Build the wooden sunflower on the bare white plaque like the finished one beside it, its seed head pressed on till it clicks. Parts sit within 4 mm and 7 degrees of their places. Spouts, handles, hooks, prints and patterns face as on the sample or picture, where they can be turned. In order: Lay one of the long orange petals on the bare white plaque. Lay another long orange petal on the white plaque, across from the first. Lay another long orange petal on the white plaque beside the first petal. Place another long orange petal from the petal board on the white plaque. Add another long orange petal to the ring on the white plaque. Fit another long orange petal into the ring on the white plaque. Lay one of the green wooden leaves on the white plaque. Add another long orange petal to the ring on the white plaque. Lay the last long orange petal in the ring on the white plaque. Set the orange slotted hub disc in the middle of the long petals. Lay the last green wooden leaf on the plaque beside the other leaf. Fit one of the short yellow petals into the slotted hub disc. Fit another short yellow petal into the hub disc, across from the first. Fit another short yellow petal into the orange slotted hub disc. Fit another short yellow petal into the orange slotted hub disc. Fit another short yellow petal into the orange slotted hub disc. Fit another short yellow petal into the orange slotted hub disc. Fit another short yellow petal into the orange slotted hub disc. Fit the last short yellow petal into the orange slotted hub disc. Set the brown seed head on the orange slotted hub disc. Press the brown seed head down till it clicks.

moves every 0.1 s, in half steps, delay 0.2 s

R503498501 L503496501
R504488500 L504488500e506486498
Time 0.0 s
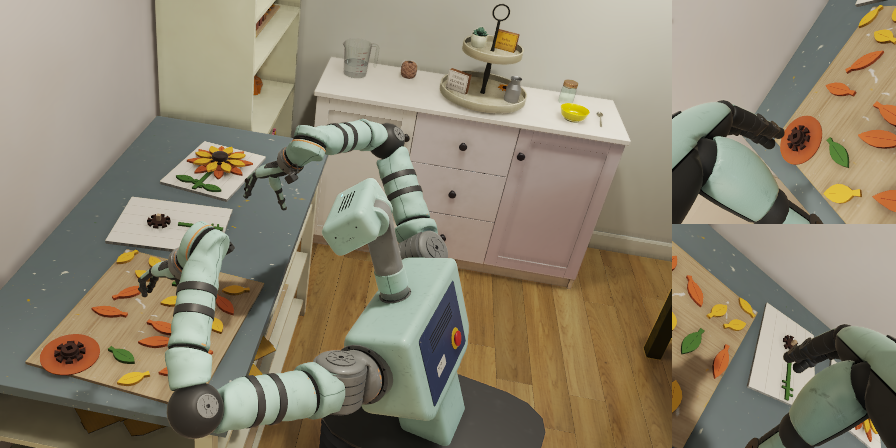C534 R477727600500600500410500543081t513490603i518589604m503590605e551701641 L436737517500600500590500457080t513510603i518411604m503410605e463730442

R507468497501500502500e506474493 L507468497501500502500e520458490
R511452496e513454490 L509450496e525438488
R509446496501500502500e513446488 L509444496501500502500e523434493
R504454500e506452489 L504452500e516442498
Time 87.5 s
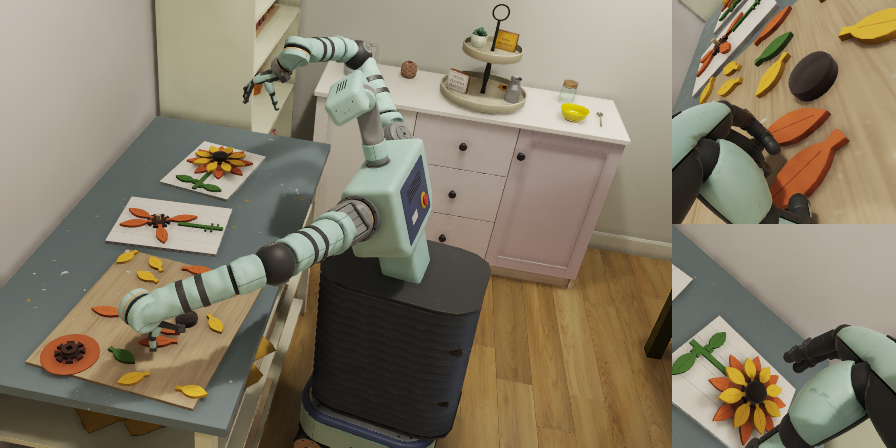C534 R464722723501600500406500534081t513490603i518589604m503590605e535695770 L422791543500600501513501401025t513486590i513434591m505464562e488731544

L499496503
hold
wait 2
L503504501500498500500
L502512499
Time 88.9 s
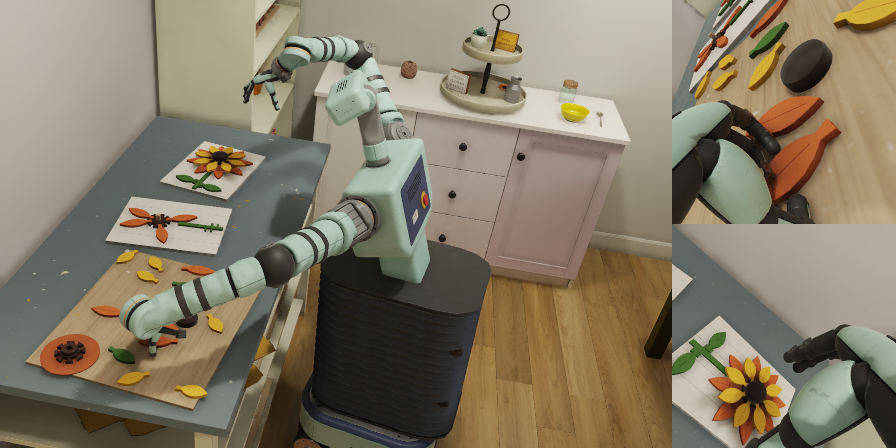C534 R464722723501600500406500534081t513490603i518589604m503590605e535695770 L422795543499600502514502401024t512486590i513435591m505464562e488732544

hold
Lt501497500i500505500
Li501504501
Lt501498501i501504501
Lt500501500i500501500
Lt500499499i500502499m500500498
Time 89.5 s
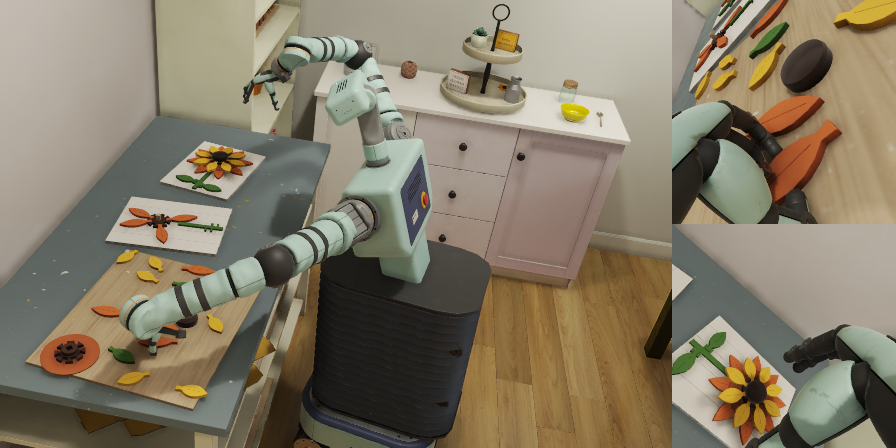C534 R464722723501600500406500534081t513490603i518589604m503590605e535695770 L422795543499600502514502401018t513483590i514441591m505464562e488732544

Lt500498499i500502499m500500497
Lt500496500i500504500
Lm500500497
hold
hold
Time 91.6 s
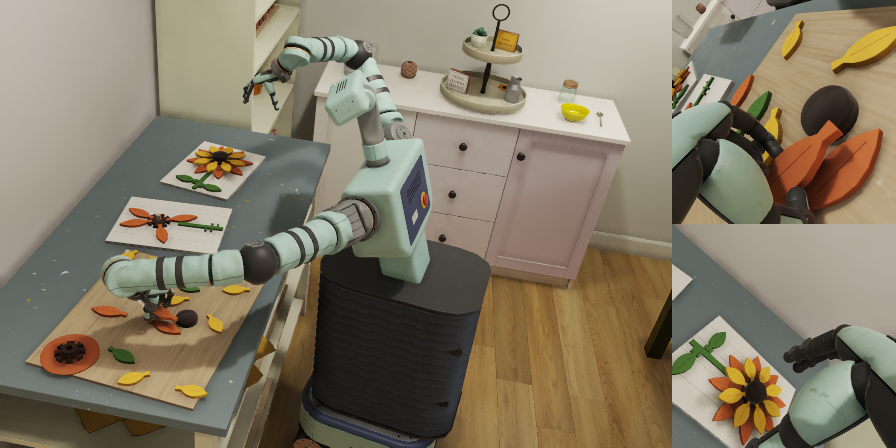C534 R464722723501600500406500534081t513490603i518589604m503590605e535695770 L420788565500600501446501416017t513482591i514441592m505463557e477736552

L501496540500536500500
L501496540500538500500
L501496540500538500500
L502496542500536500500
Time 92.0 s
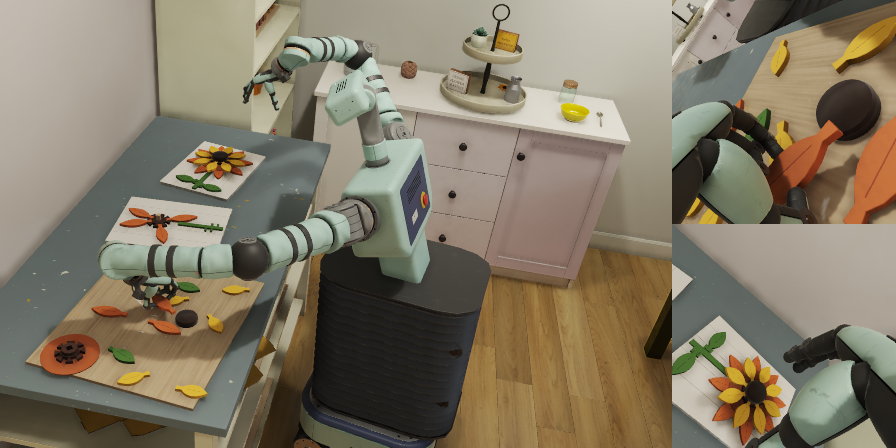C534 R464722723501600500406500534081t513490603i518589604m503590605e535695770 L420788572501600501427501432017t513482591i514441592m505463557e472736556

L502498542500536500500
L501498540500536500500
L499498541500536500500
L499498541501538502500
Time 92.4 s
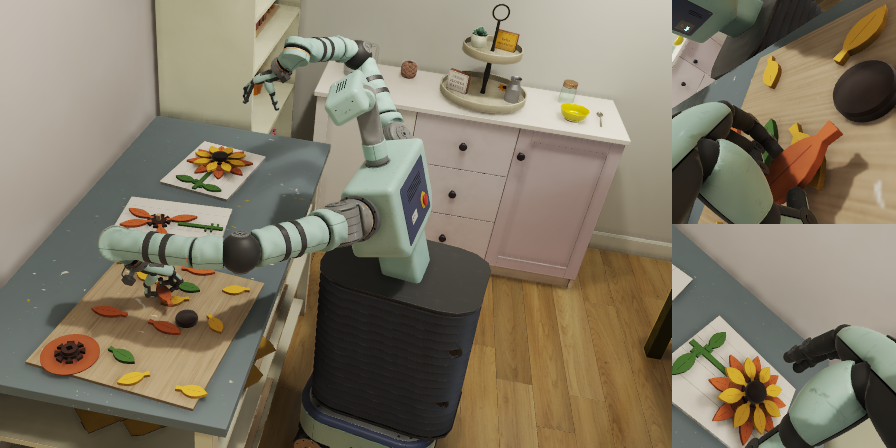C534 R464722723501600500406500534081t513490603i518589604m503590605e535695770 L420788581501600501410501456017t513482591i514441592m505463557e467736562

L501498540501538502500
L501498540500536500500
L501498540498536501500
L501498540498536501500
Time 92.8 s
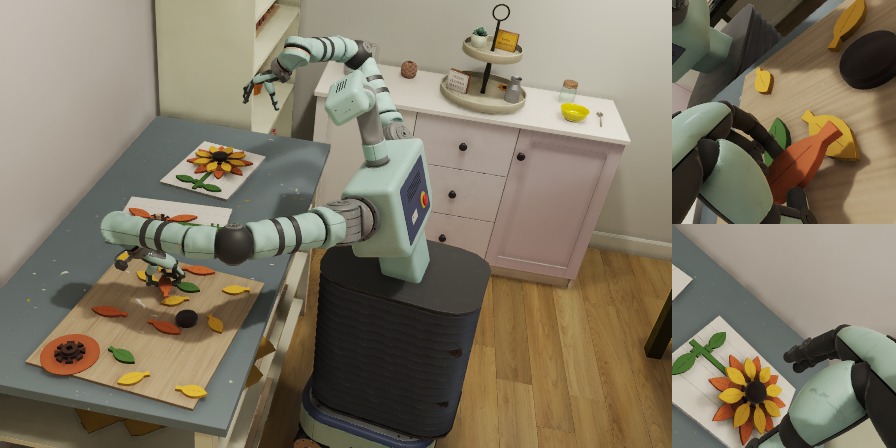C534 R464722723501600500406500534081t513490603i518589604m503590605e535695770 L419788591501600501401501486017t513482591i514441592m505463557e463735568

L500498539500536500500
L501498540500538500500
L501496540500538500500
L501496540500536500500
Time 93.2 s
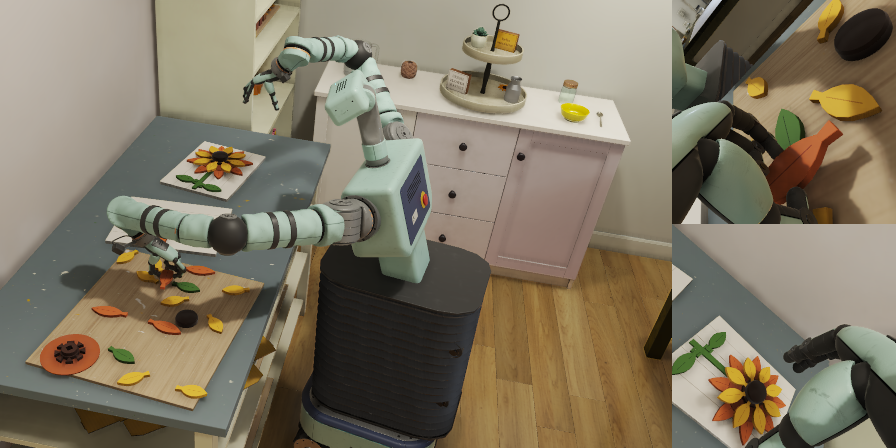C534 R464722723501600500406500534081t513490603i518589604m503590605e535695770 L418789599501600500401501511017t513482591i514441592m505463557e459733575

L501498540500536500500
L501498540500536500500
L500496539501536502500
L500496539501538502500
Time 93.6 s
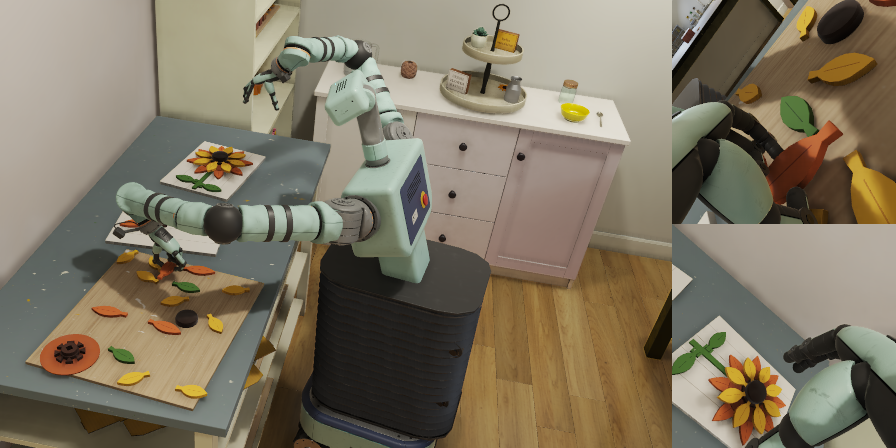C534 R464722723501600500406500534081t513490603i518589604m503590605e535695770 L418789609501600499409501542017t513482591i514441592m505463557e456730582

L500496539500538500500
L499496541500536500500
L499496541500536500500
L500498539500536500500
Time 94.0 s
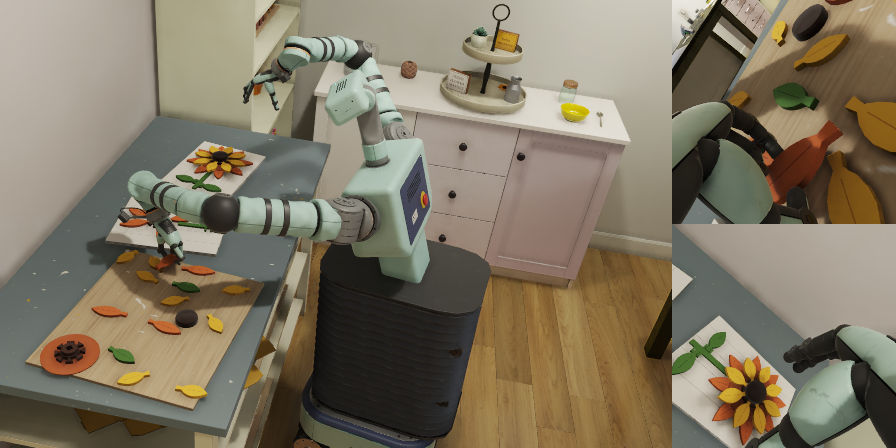C534 R464722723501600500406500534081t513490603i518589604m503590605e535695770 L417789616501600499423501564017t513482591i514441592m505463557e454728589

L500496539501536502500
L500496539501538502500
L500496539500538500500
L500498539500536500500
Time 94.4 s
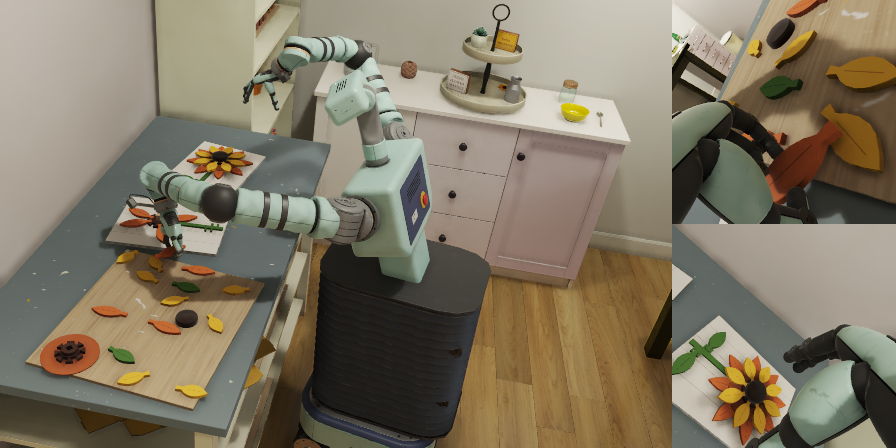C534 R464722723501600500406500534081t513490603i518589604m503590605e535695770 L417789625500600499444501583017t513482591i514441592m505463557e453726596

L500498539500536500500
L500496539500536500500
L500496539501536502500
L500496539501538502500
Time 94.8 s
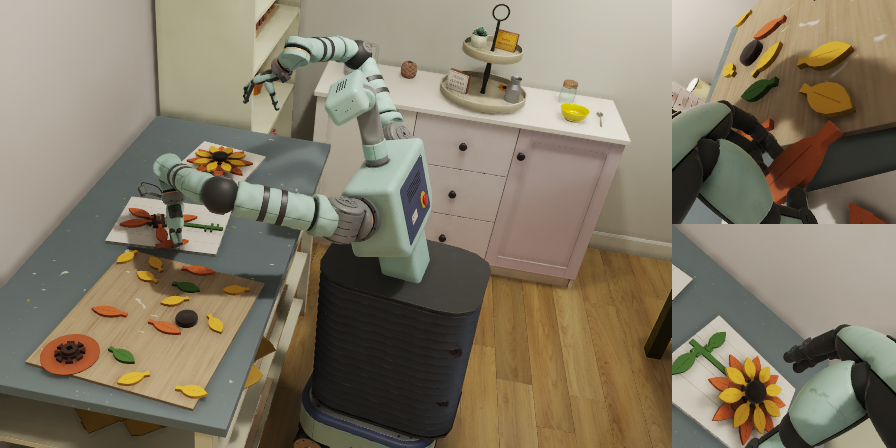C534 R464722723501600500406500534081t513490603i518589604m503590605e535695770 L416789634500600499470501595017t513482591i514441592m505463557e452724602

L500496539500538500500
L500496539500536500500
L500496537500536500500
L498496538500538500500
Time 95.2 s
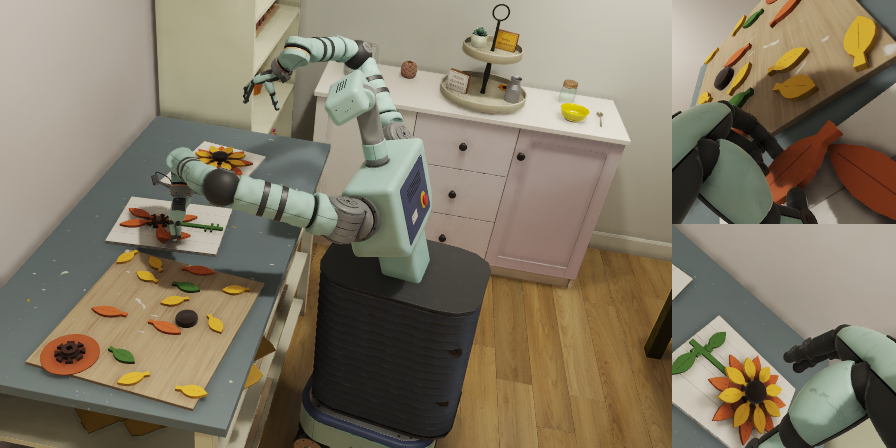C534 R464722723501600500406500534081t513490603i518589604m503590605e535695770 L416789644500600499501501600017t513482591i514441592m505463557e452723607

L499496539503538501500
L500498539503536501500
L500502532500530500500
L501504523500524500500
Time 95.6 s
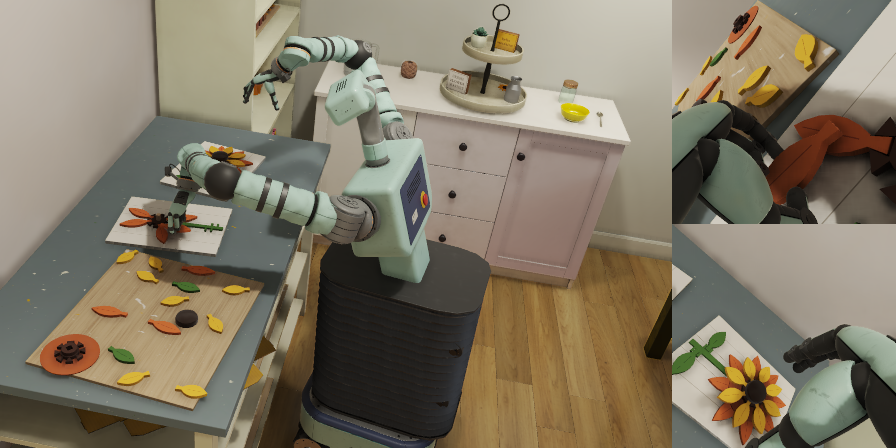C534 R464722723501600500406500534081t513490603i518589604m503590605e535695770 L415789652499600499527501596017t513482591i514441592m505463557e453722612

L502506516501518502500
L502506510500512500500
hold
hold
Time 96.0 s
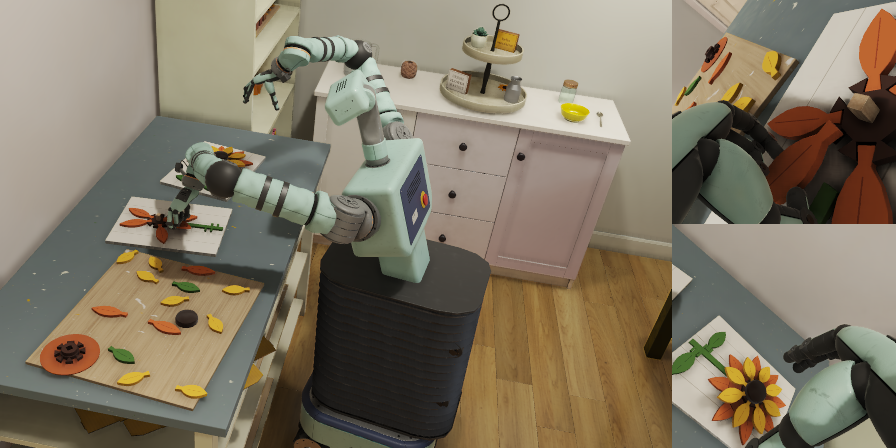C534 R464722723501600500406500534081t513490603i518589604m503590605e535695770 L415791657499600499543501590017t513482591i514441592m505463557e452723614

Le496512501
L502498499
hold
hold
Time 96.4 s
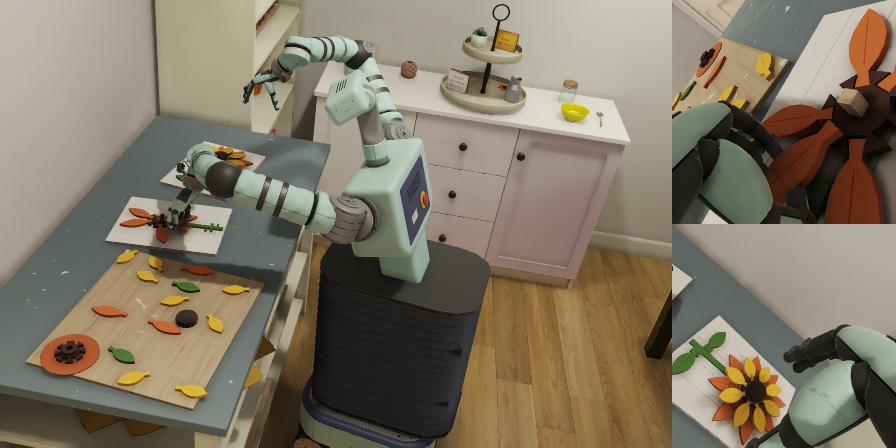C534 R464722723501600500406500534081t513490603i518589604m503590605e535695770 L415791657500600499543501590017t513482591i514441592m505463557e452724613

hold
L501496497
L500496496
hold
hold
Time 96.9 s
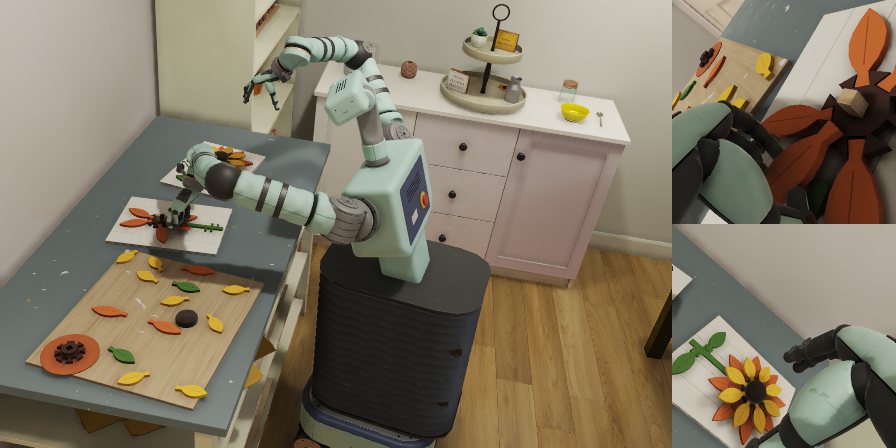C534 R464722723501600500406500534081t513490603i518589604m503590605e535695770 L415791657499600499543501590017t513482591i514441592m505463557e452724613

hold
L506498498501502502500
L507500495503504501500
L503500497503504501500
L500500496502502499500
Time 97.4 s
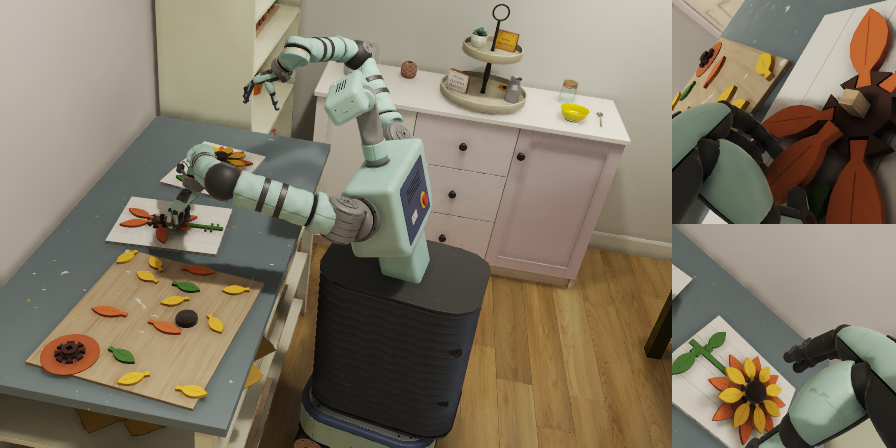C534 R464722723501600500406500534081t513490603i518589604m503590605e535695770 L415791657499600499544501590017t513482591i514441592m505463557e452724612

L500502494506500498500
L500504494507500497500
L500504496509500494500
L501502497512500493500
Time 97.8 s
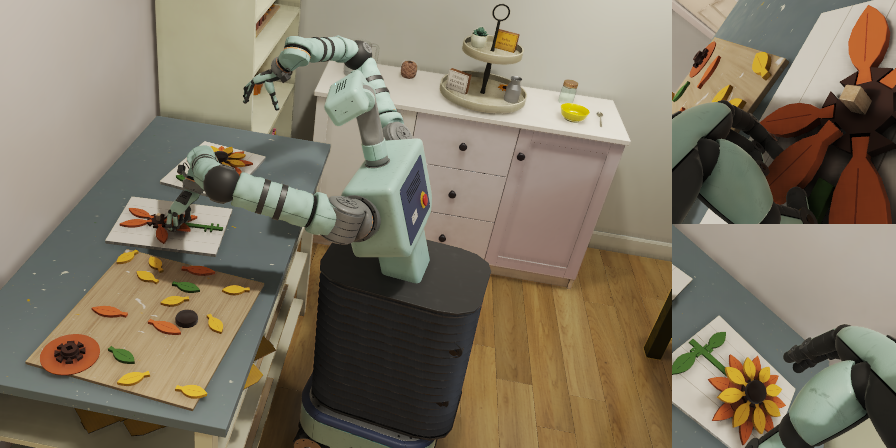C534 R464722723501600500406500534081t513490603i518589604m503590605e535695770 L415792656500600503545498589017t513482591i514441592m505463557e452725609

L502502499513500495500
L502500499511500496500
hold
hold
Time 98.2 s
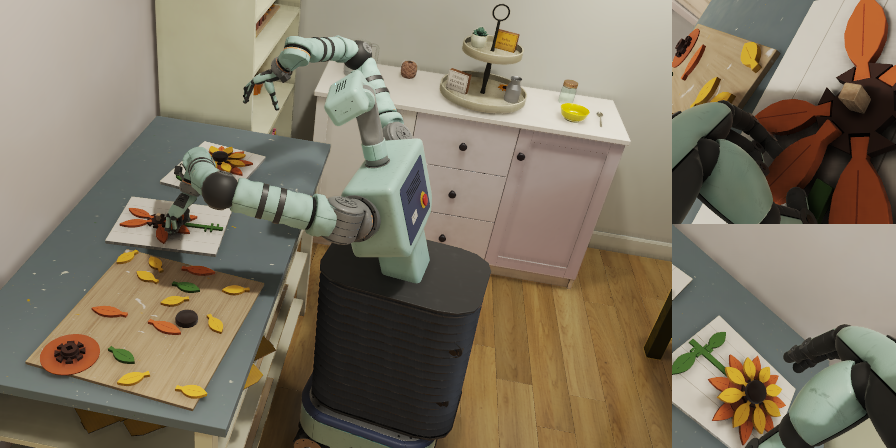C534 R464722723501600500406500534081t513490603i518589604m503590605e535695770 L415793656505599512545487588017t513482591i514441592m505463557e451727605

hold
hold
Lt499500499i500502499
L503496501t499500500i500501500
Lt500501500i500499500
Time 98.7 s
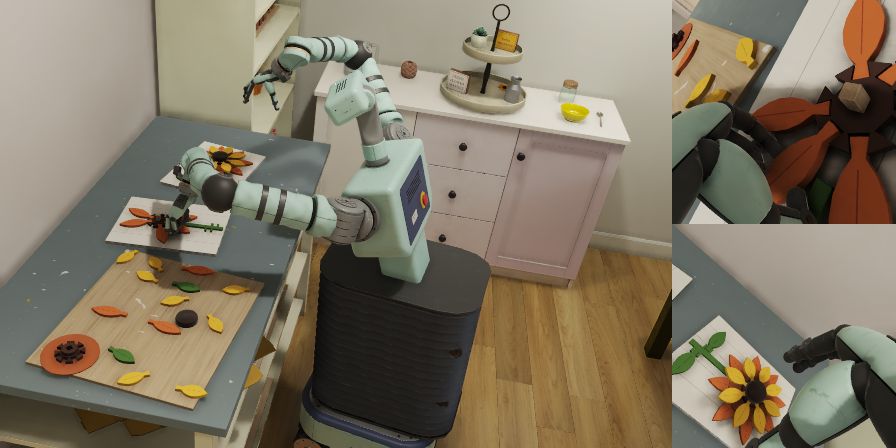C534 R464722723501600500406500534081t513490603i518589604m503590605e535695770 L415793656505599513545487588017t513482591i514441592m505463557e451727605

L502496499t500502500i500498500
Lt500503500i500498500
L502496499t500503500i500497500
Li499497500m500500501
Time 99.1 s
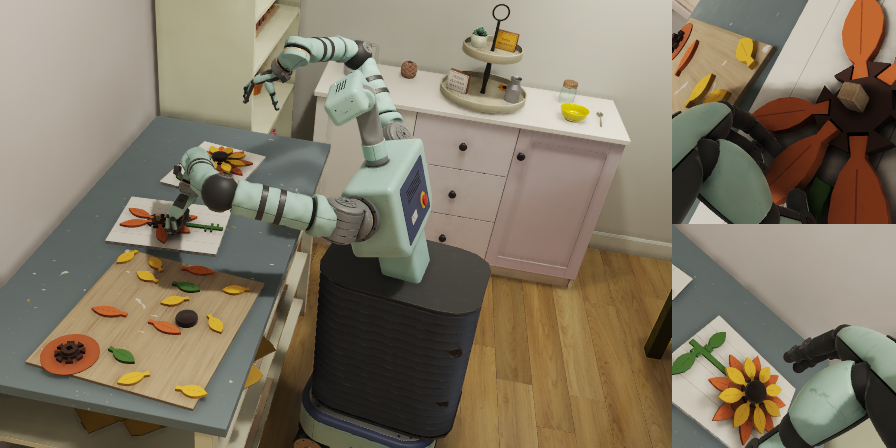C534 R464722723501600500406500534081t513490603i518589604m503590605e535695770 L415793656505599512545487588020t513484591i514439592m505463557e451727605

Lm500500503
Lm500500504
hold
L502494499t500501500i500499500m500500502
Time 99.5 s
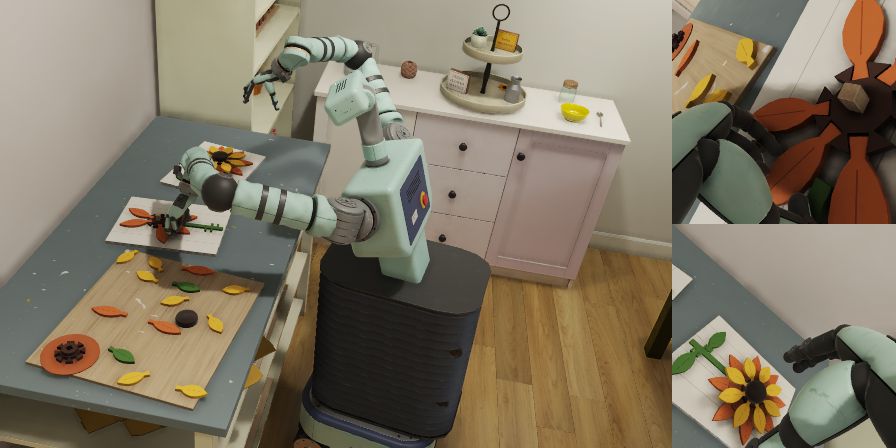C534 R464722723501600500406500534081t513490603i518589604m503590605e535695770 L415793656505599512545487588024t513486591i513436592m505463559e451727605

L502482499
L503470497
L508476488500498500500m500500501
L516490474498494501500
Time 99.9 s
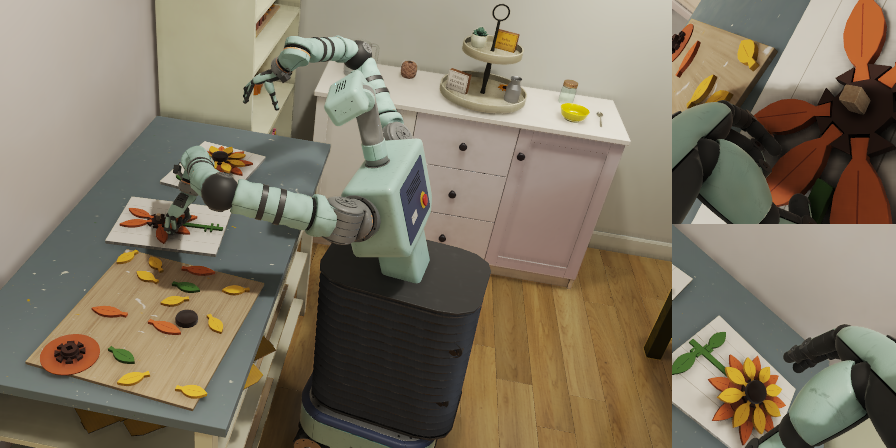C534 R464722723501600500406500534081t513490603i518589604m503590605e535695770 L415791656505599512545487588025t513487591i513435592m505463562e452725605

L524496458496490501500
L531496442494486502500
L536496429492482501500
L540498423490480502500
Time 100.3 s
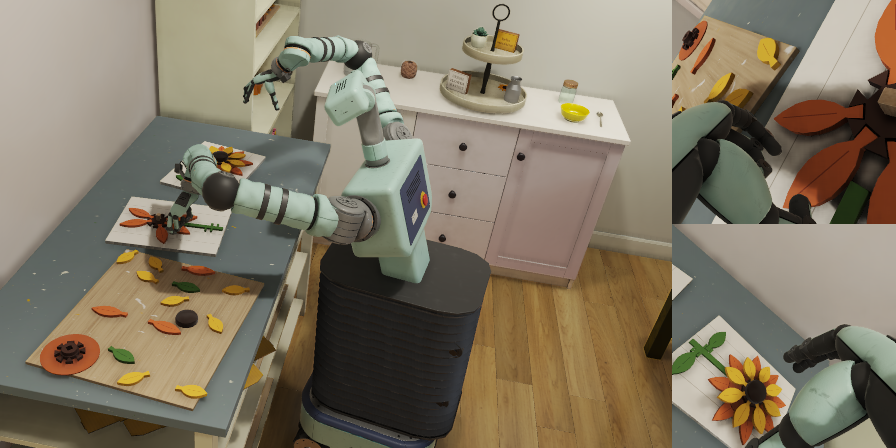C534 R464722723501600500406500534081t513490603i518589604m503590605e535695770 L418789649503599511540489591025t513487591i513435592m505463562e453723597

L544498422490480502500
L543498420490480502500
L541498421489480500500
L541498421491480499500
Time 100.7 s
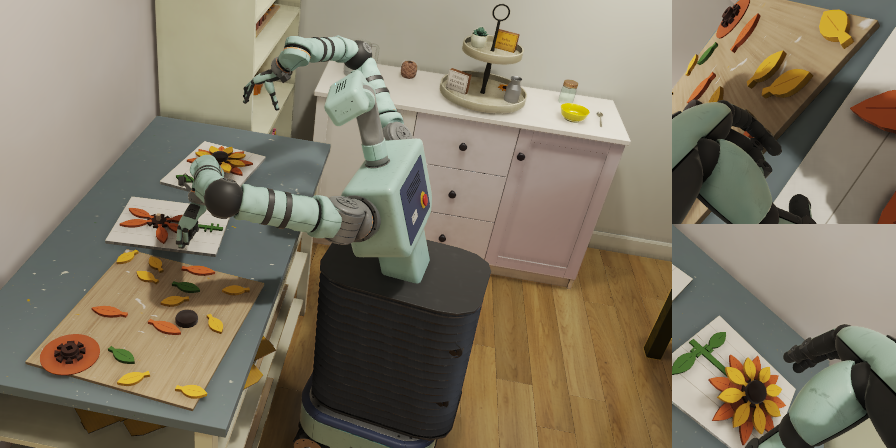C534 R464722723501600500406500534081t513490603i518589604m503590605e535695770 L427789632500600505527495596025t513487591i513435592m505463562e457720585

L537498431494482500500
L530500445496486500500
L521504461497490499500
L514506477499494498500
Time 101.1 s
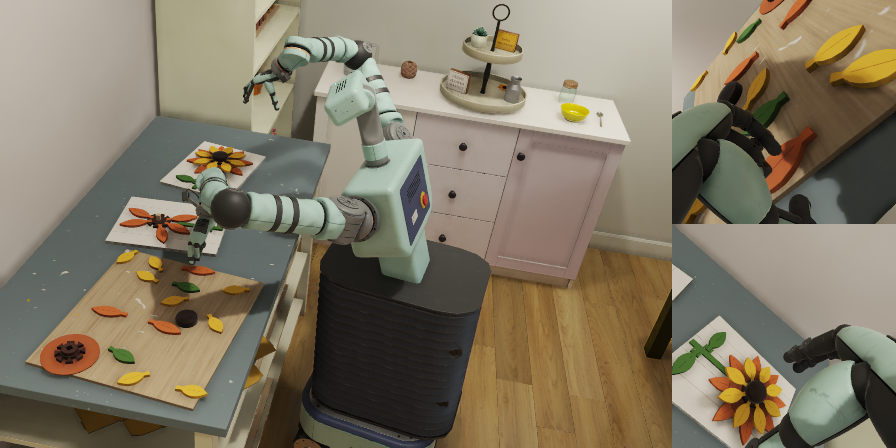C534 R464722723501600500406500534081t513490603i518589604m503590605e535695770 L435789616499600500513500599025t513487591i513435592m505463562e463719574

L506502489
L503498497
hold
hold
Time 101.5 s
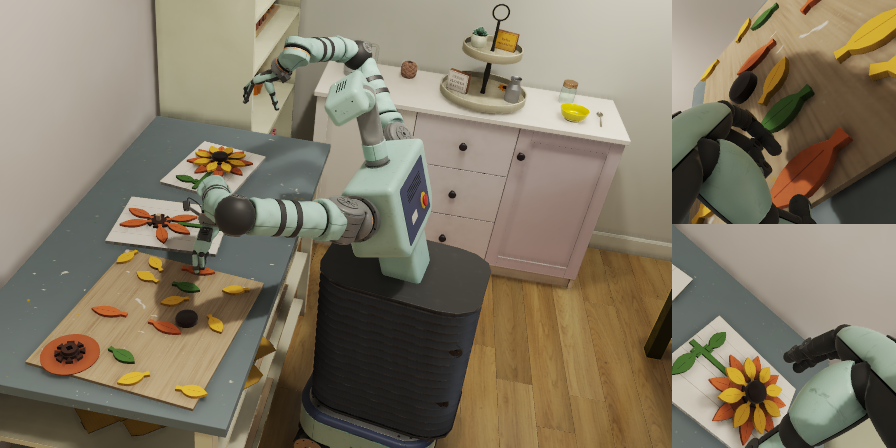C534 R464722723501600500406500534081t513490603i518589604m503590605e535695770 L437791611500600499510501600025t513487591i513435592m505463562e464720571

L501504502
L501514504498498501500
L503514503
L503512501500500500500
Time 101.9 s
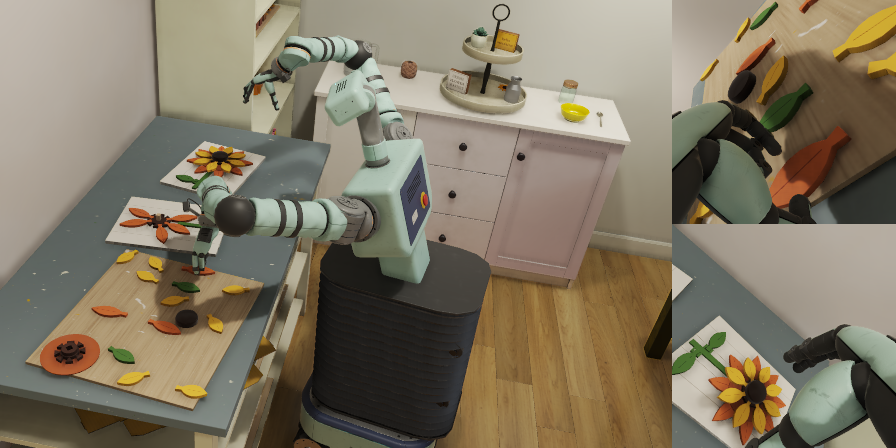C534 R464722723501600500406500534081t513490603i518589604m503590605e535695770 L437793612500600498509502600025t513487591i513435592m505463562e463721572

L502508499
L502502499
L502500499i500499500
Lt500497500i500503500
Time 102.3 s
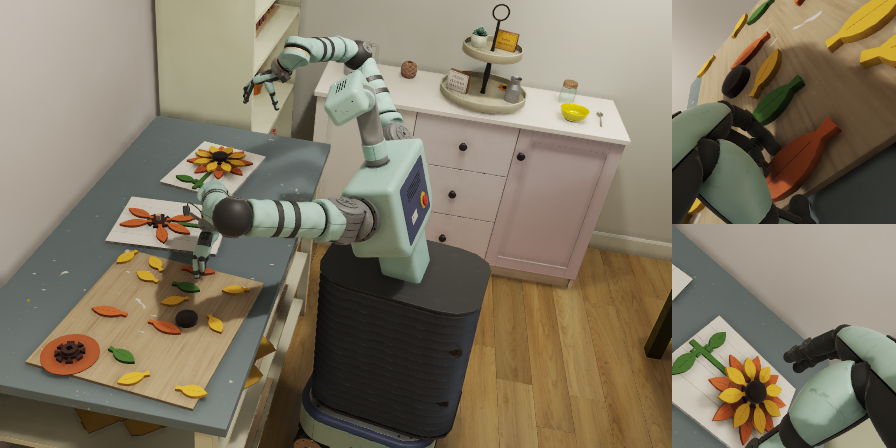C534 R464722723500600500406500534081t513490603i518589604m503590605e535695770 L437795612500600498509502600025t513487591i513435591m505463562e463722573

Lt501495499i501505500
Lt501496500
Lt501497500i501505501
Lt500503500i500504501
Li500502501
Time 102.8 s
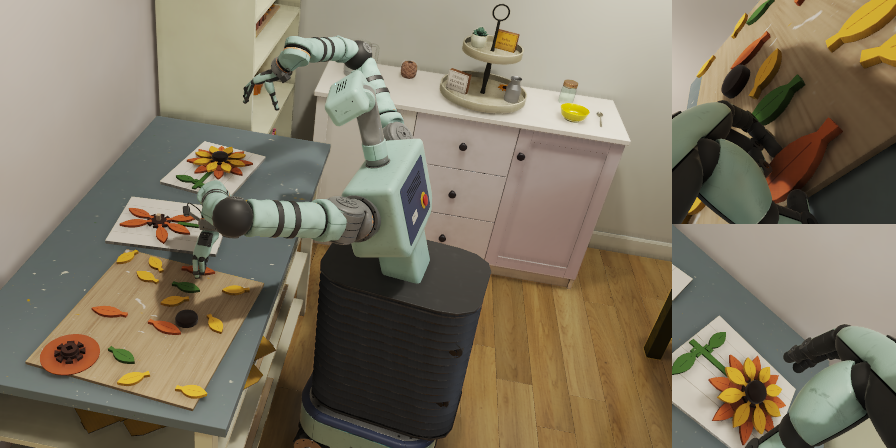C534 R464722723501600500406500534081t513490603i518589604m503590605e535695770 L437795612500600498509502600019t514483591i514440591m505463562e463722573

Lt500499499i500501499m500500499
Lt500495499i500503499m500500497
hold
Li500504500m500500497
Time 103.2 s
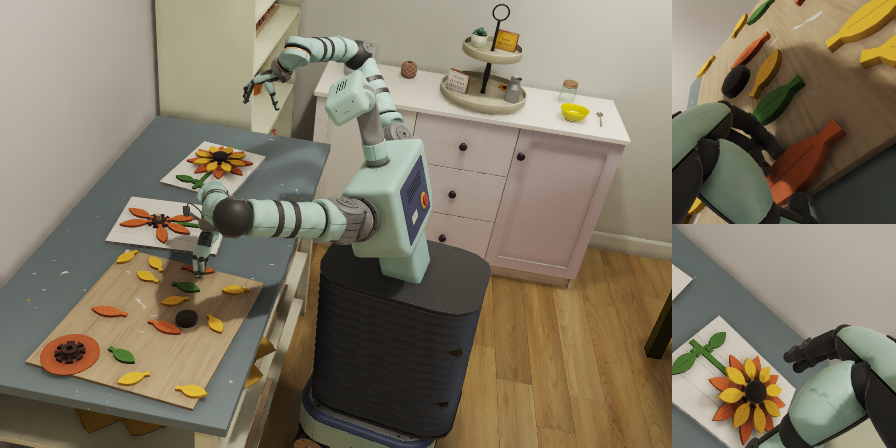C534 R464722723501600500406500534081t513490603i518589604m503590605e535695770 L437795612500600498509502600020t514484590i514441591m505463562e462722573

Lm500500497
hold
Lm500500497
L502496499
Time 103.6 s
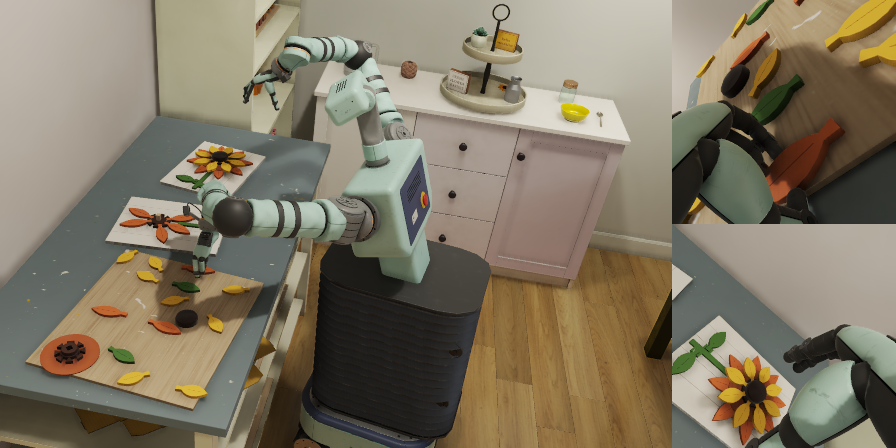C534 R464722723501600500406500534081t513490603i518589604m503590605e535695770 L437795612500600499509502600017t514483591i514442591m505463558e462722573

L502482499
L502468499m500500498
L499470503500504500500t500500499i501503499m500500499
L494482507500512500500m500500501
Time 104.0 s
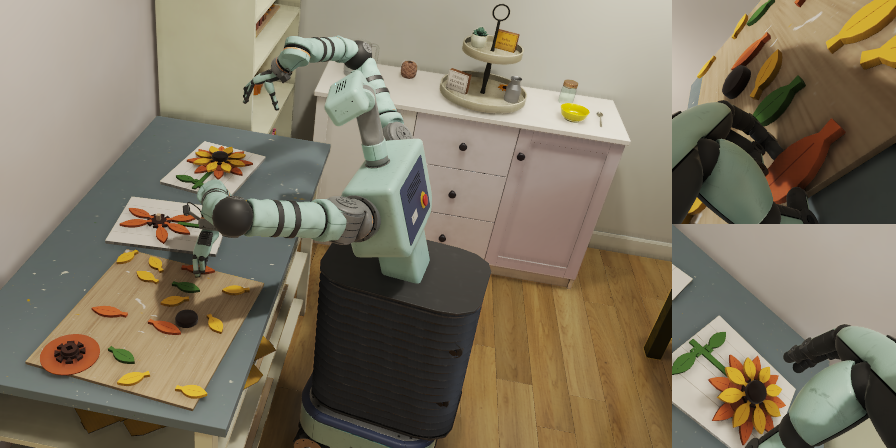C534 R464722723501600500406500534081t513490603i518589604m503590605e535695770 L437793612500600499509501600017t514482591i514441592m505463555e463720572

L486488512500520500500
L481490516500526500500m500500502
L476492520500530500500
L475496523501534502500
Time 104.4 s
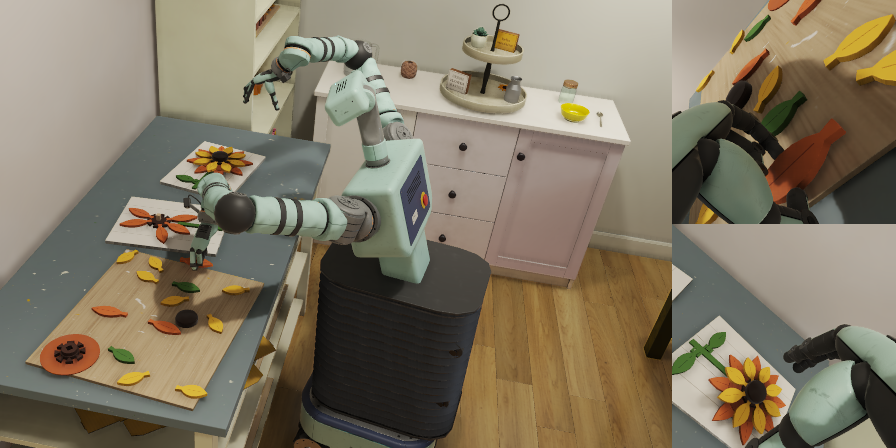C534 R464722723501600500406500534081t513490603i518589604m503590605e535695770 L434789614500600499523501597018t514483590i515442592m505463556e463719573

L475498523501536502500
L472496522500536500500
L472496522500536500500
L473496524501536502500
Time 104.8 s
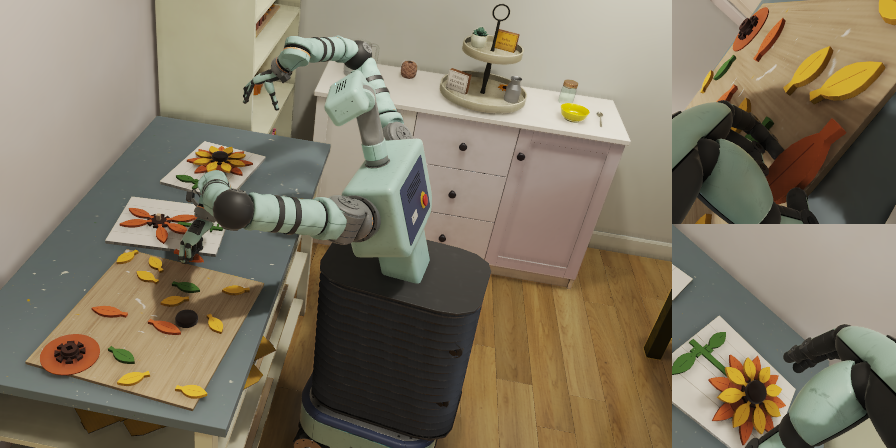C534 R464722723501600500406500534081t513490603i518589604m503590605e535695770 L428789619500600499545501589018t514483590i515442592m505463557e462718575

L475496523501536502500
L474496521501536502500
L472496522501536502500
L472496522500536500500
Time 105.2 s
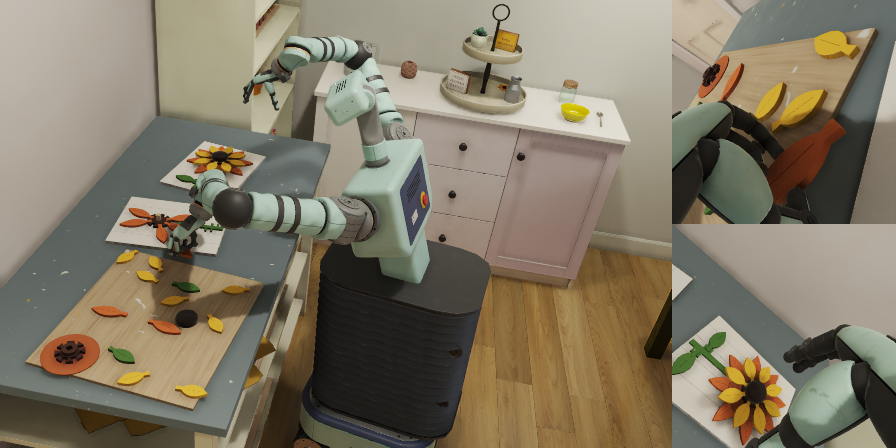C534 R464722723501600500406500534081t513490603i518589604m503590605e535695770 L422789624499600499568501573018t514483590i515442592m505463557e462719576

L475496523500536500500
L475496523503536501500t500499500
L472498522503536501500t500497500i500504498m500500499
L472498522500534500500i500505498
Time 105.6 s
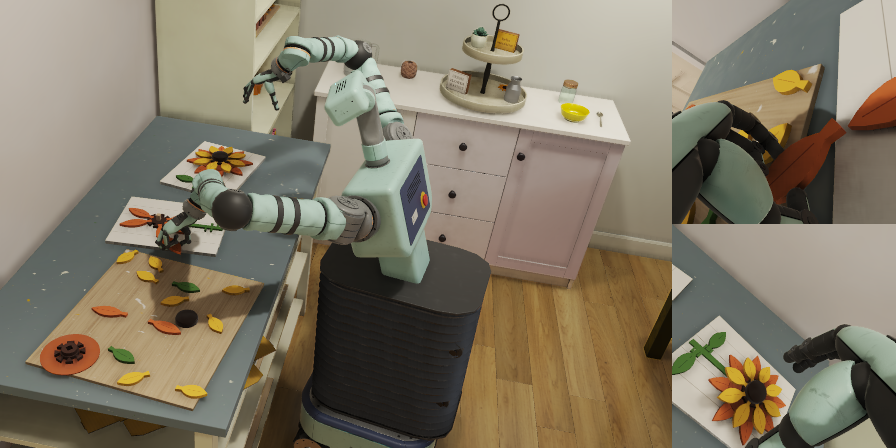C534 R464722723501600500406500534081t513490603i518589604m503590605e535695770 L415789629499600499585501552018t514483590i515442592m505463557e462720575

L473496524501534502500t500496499m500500498
L475496523501536502500
L474496521500536500500t500497499
L472496522501536502500
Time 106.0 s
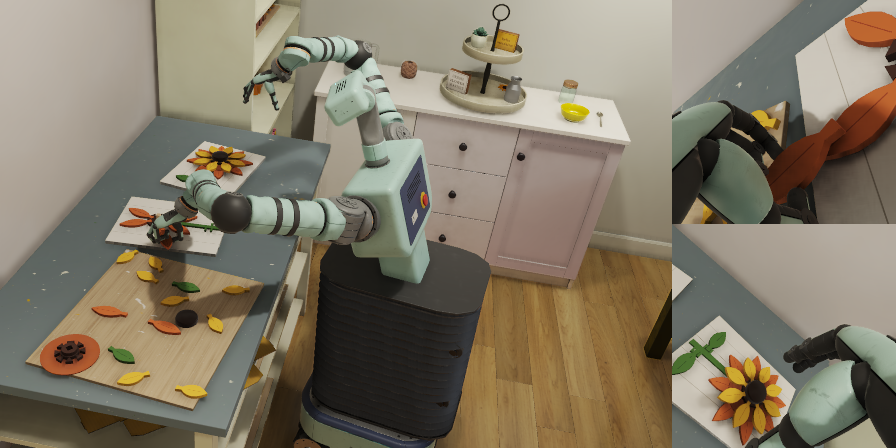C534 R464722723501600500406500534081t513490603i518589604m503590605e535695770 L408789635499600499597501524017t514482591i514442591m505463555e461722575

L472496522503536501500
L474496521502536499500
L475496523500536500500
L475496523501536502500
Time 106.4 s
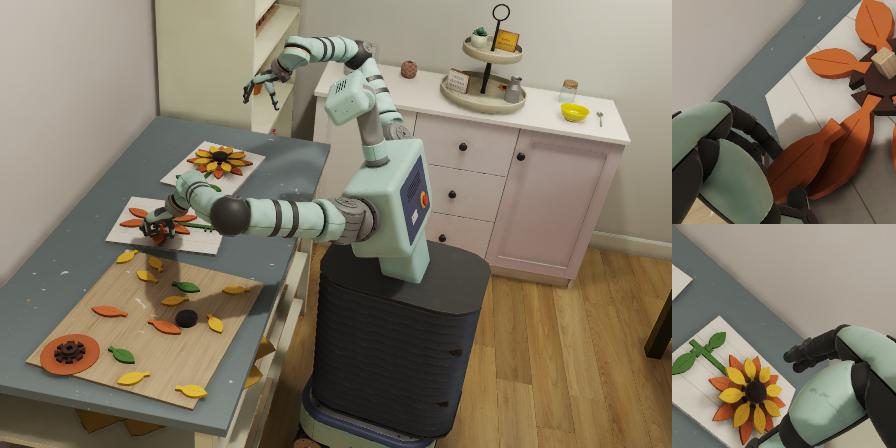C534 R464722723501600500406500534081t513490603i518589604m503590605e535695770 L402789639499600500600501499017t514482591i514442591m505463555e461724575

L473496524501536502500
L474498521500534500500
L477500518500530500500
L483502516501524502500t500498499i501504499
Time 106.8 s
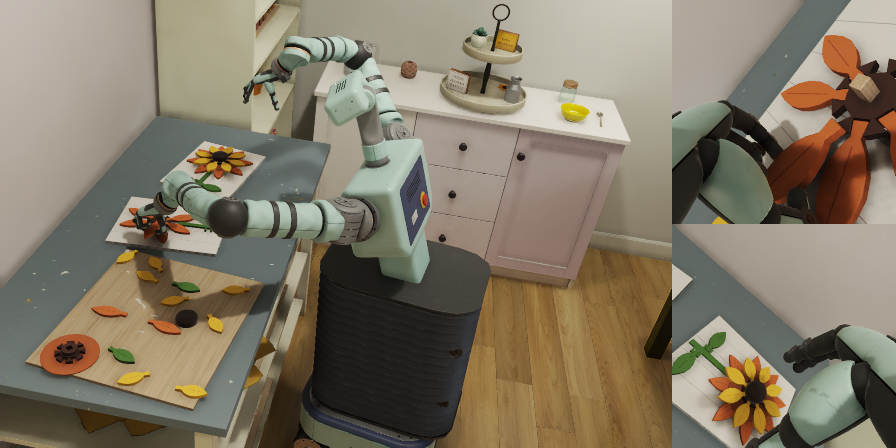C534 R464722723501600500406500534081t513490603i518589604m503590605e535695770 L396789644499600500596501472017t514482591i514442591m505463555e459726578

L489506511501516502500t500499499i501503499m500500501
L494506507501510502500
L499502503m500500502
L503498501502502499500i500504499
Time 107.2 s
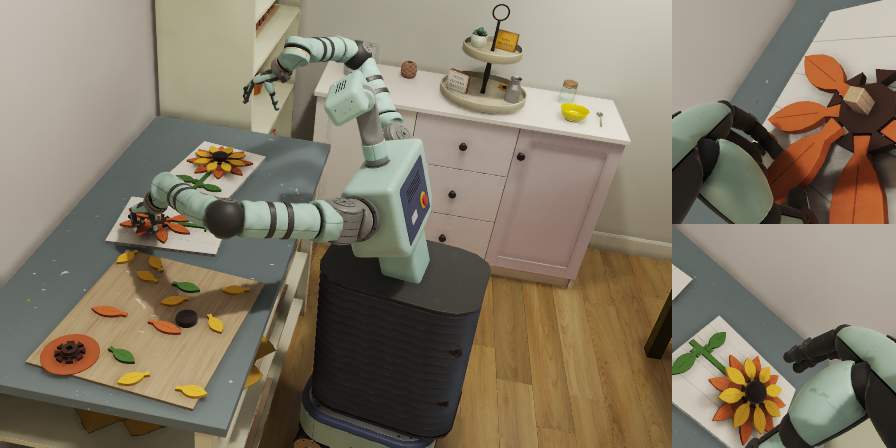C534 R464722723501600500406500534081t513490603i518589604m503590605e535695770 L392791647499600500590501457017t514482591i515441591m505463555e457728579

hold
hold
L501498497
L499500498498498501500
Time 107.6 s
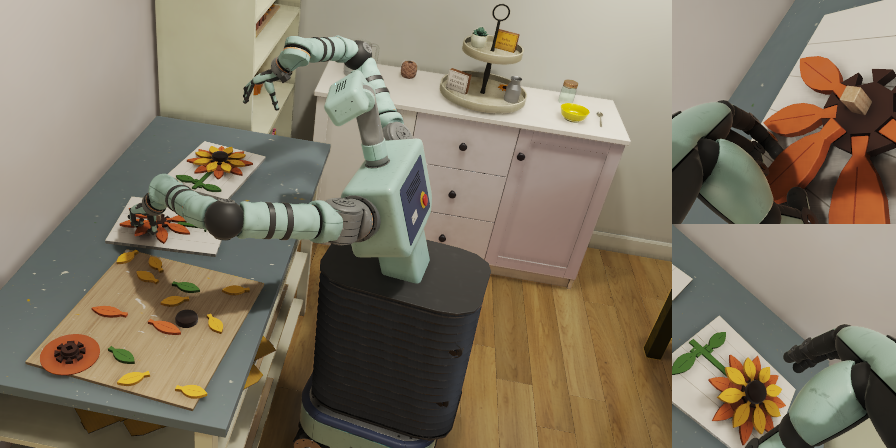C534 R464722723501600500406500534081t513490603i518589604m503590605e535695770 L392791648499600501589501455017t514482591i514441591m505463557e457729579

L499500498
L500500500
L499502503499500498500
L499504503499500496500
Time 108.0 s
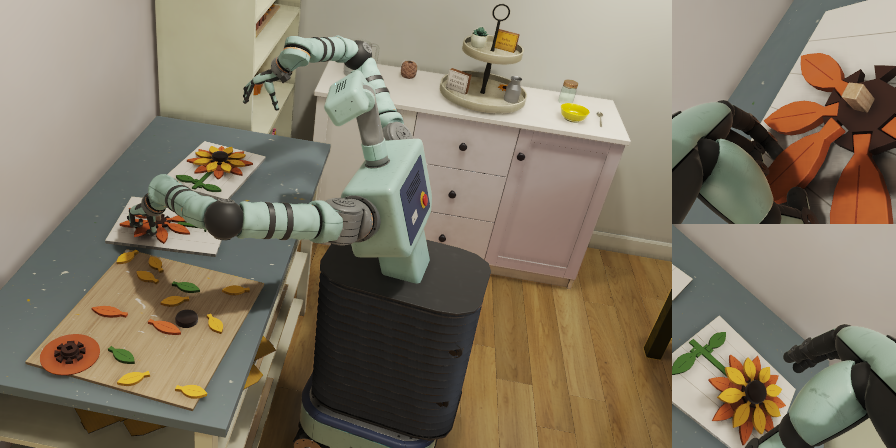C534 R464722723501600500406500534081t513490603i518589604m503590605e535695770 L391792647499600500590501456017t514482591i514441591m505463557e457729580

L501504502499500496500
L503502501498500494500
L504502499496500495500
L504500499497500497500
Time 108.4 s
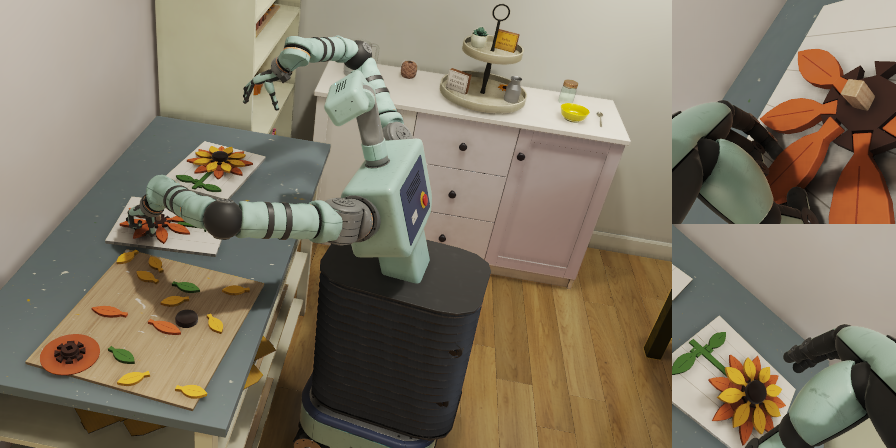C534 R464722723501600500406500534081t513490603i518589604m503590605e535695770 L391793648502600499590497456017t514482591i514442591m505463557e456730582

L503498501
hold
hold
Li500503499
